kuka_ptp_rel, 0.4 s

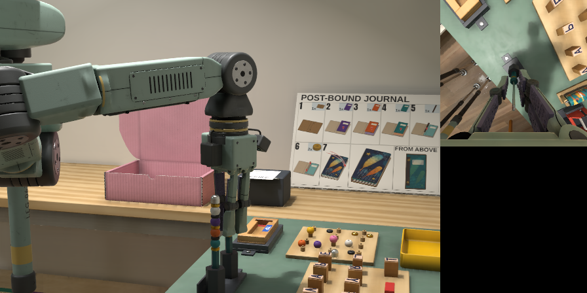R joints 67 107 -75 117 -67 95 -2, 628 -30 101, 0 0 -100, 82 -57 0, 20. Torso joints 567. Camera 898 -979 369, -28 95 -14, 96 29 0

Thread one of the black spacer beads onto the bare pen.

PTP_REL {A1 -0.05, A2 0.96, A3 1.48, A4 -1.07, A5 1.44, A6 1.14, A7 -0.34}
GRIP(20.3)
